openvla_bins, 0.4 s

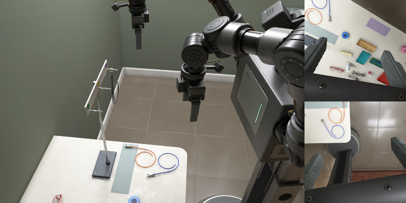R -59 -260 1175, 0 75 66, -9 -65 75, 110. L 119 18 902, 1 76 65, 15 65 -75, 88. Camera 1992, 0 -75 -66

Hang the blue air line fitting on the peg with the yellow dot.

128 128 128 128 128 128 255 110 148 157 126 92 88 204
